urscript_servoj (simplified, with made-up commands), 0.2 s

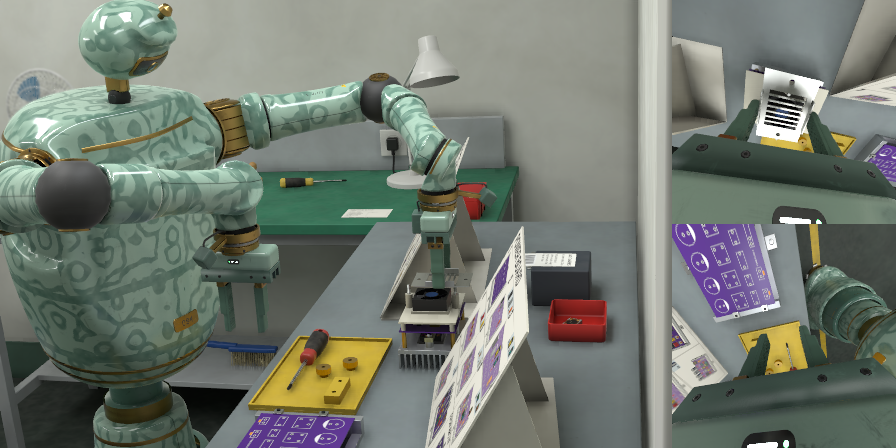R joints 110 27 -106 123 -112 91 -43, 361 -80 175, -1 -1 -100, -95 -32 1, 42. L joints 105 51 -108 98 122 -94 95, 497 286 148, -2 1 -100, 36 -93 -1, 66. Torso joints 334. Base. Camera 1336 -1172 754, -56 78 -29, 82 56 -8
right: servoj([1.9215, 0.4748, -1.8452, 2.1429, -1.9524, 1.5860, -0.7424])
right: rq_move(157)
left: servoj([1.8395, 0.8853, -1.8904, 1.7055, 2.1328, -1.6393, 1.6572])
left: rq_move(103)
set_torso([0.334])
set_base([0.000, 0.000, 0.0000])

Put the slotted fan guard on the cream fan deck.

left: servoj([1.8414, 0.9005, -1.8940, 1.7580, 2.1194, -1.6347, 1.6761])
left: rq_move(126)
set_base([0.000, 0.000, -0.0002])
